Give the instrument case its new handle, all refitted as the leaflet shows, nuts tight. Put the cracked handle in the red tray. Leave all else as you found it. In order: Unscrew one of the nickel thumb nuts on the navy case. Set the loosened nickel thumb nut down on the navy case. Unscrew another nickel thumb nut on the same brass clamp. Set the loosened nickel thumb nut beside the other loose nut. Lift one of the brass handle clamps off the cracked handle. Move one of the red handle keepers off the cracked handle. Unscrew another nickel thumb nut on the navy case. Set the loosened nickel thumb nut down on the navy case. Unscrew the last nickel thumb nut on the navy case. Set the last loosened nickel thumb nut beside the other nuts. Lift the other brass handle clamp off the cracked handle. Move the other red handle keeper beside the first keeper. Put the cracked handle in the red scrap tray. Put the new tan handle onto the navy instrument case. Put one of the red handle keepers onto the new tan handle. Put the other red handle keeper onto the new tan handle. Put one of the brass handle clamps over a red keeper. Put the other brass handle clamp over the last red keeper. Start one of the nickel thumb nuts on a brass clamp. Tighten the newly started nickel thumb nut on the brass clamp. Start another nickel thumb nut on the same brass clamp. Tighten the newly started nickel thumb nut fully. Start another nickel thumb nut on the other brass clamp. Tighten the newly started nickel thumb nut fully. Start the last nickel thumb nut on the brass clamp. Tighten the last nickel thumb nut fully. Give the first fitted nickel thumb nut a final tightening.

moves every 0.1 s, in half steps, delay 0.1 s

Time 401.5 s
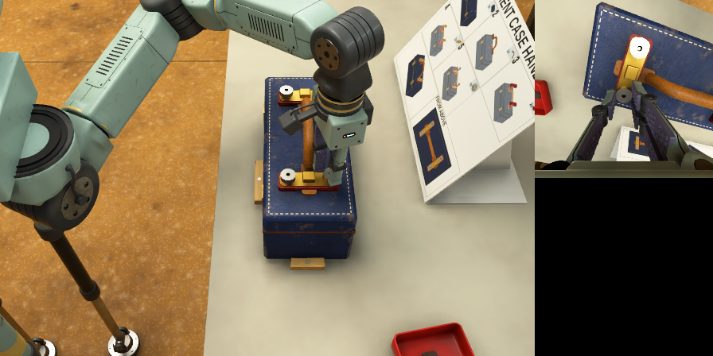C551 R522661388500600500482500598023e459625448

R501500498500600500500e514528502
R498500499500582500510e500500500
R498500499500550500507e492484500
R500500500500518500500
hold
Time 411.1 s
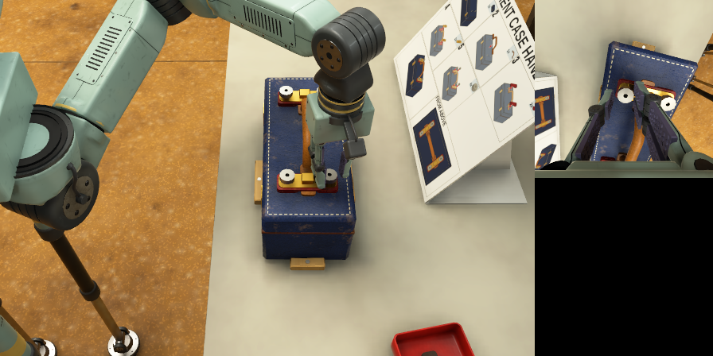C551 R522661388500600500405500469029e455616447

R500502500500386500500e501506502
R500502500500386500500e500500500
R500502500500388500500e498498499
R500502500500388500500e496494499
R500502500500388500500e502504501
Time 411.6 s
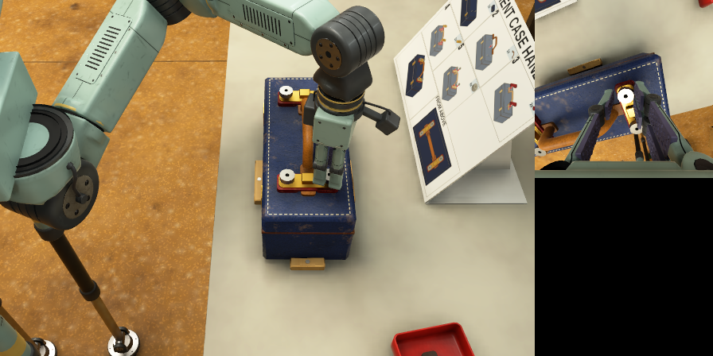C551 R522661389500600500478500402030e455616447

R500502500500386500500e502502501
R500504500500388500500e501506502
R500506500500412500500e498498499
R500506500500442500488
R500502500500496500500
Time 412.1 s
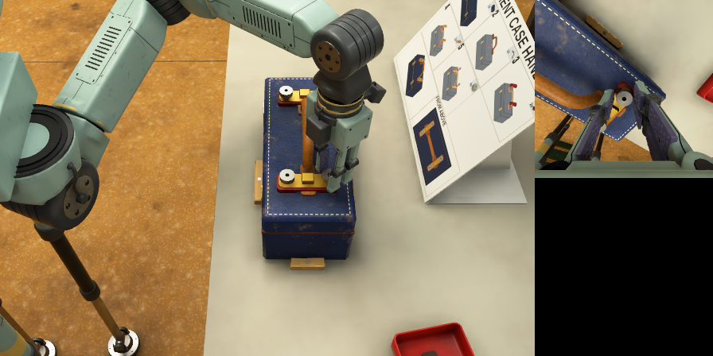C551 R522662389500600500564500424030e455616447

R500500500500548500500
R500502500500584500500
R500502500500598500500
R499500502500594500500
R501500502500570500507
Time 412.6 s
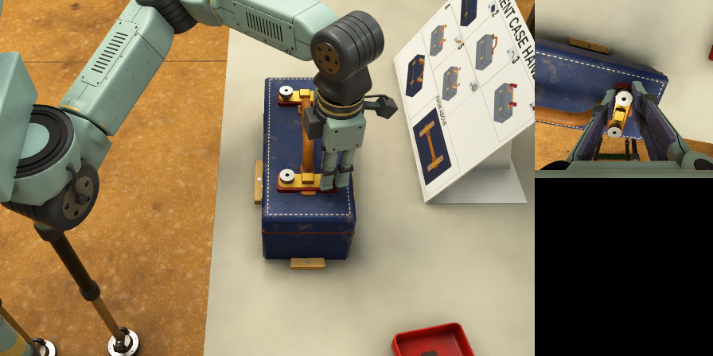C551 R522662388500600500513500401023e457621448

R501500502500514500500
R499500502500458500500e494490500
R498500499500418500500
R498500499500400500500
R500500500500406500500
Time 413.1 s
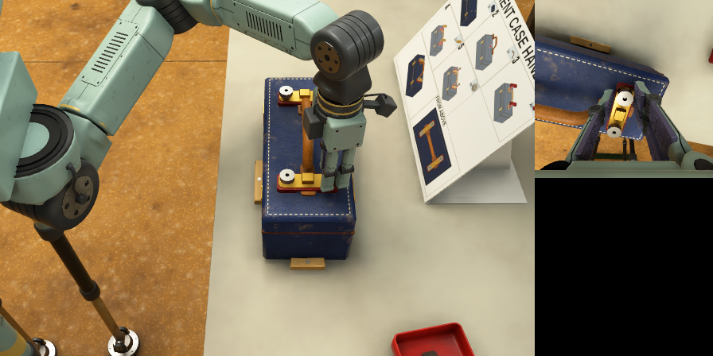C551 R522662389500600500534500406030e457622449

R500500500500426500500
R500500500500456500500
hold
hold
hold
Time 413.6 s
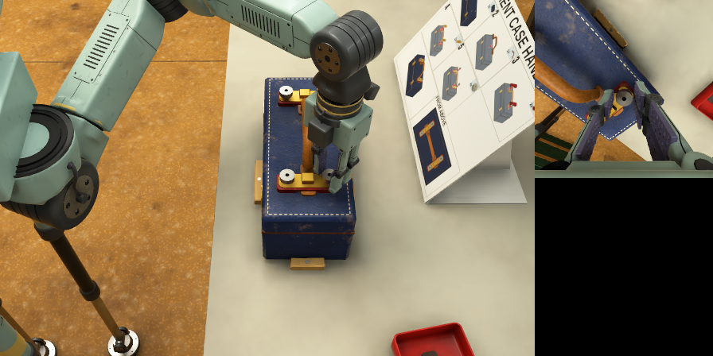C551 R522662389500600500572500431030e454615447

R500500500500530500487
R500500500500562500500
R502500501500588500500
R502500501500598500500
R499500502500590500500e519542508
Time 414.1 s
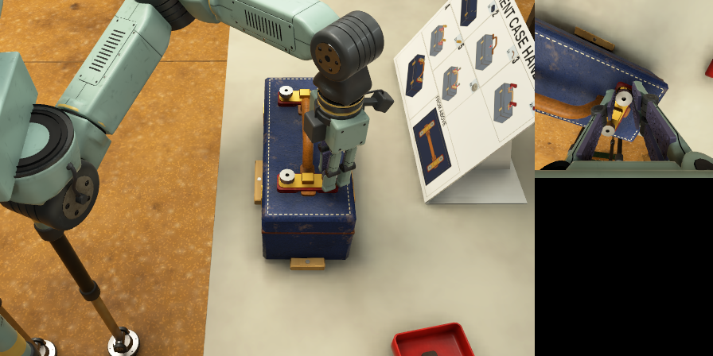C551 R522662388500600500531500405024e456619448

R501500502500572500506
R499500502500514500500
R501500502501458498500
R500500500500416500500
R500500500500400500500
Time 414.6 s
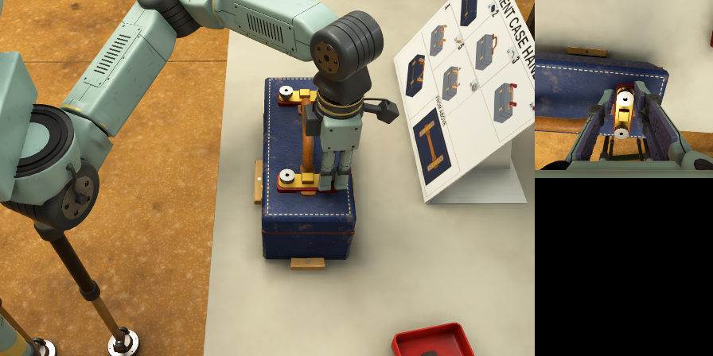C551 R522662389500600500515500401030e458624449

R500500500500406500500
R498500499500430500487
R500500500500486500500
R500500500500544500500
R500500500500582500500
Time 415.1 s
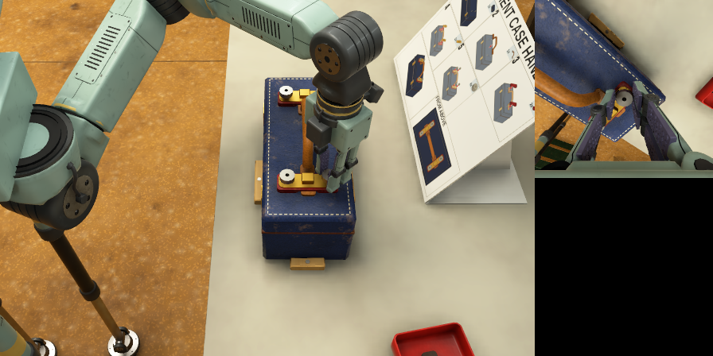C551 R522662389500600500561500421024e455616447

R502500501500600500500
R502500501500594500500e521542506
R501500502500572500507
R501500502500514500500
R501500502500458500500
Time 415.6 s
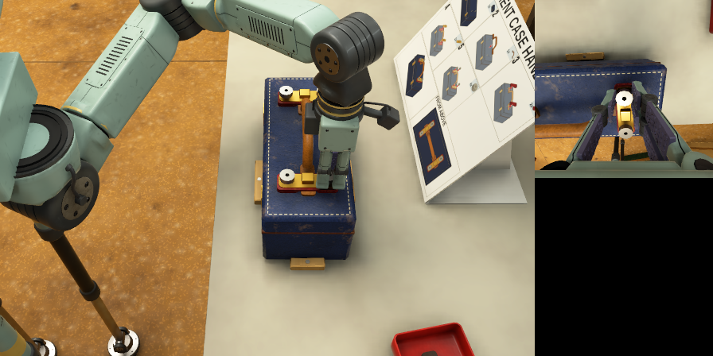C551 R522662388500600500492500400024e459625449

R500500500500416500500
R498500499500400500500
R498500499501406498500
R500500500500430500487
R500498500500486500500
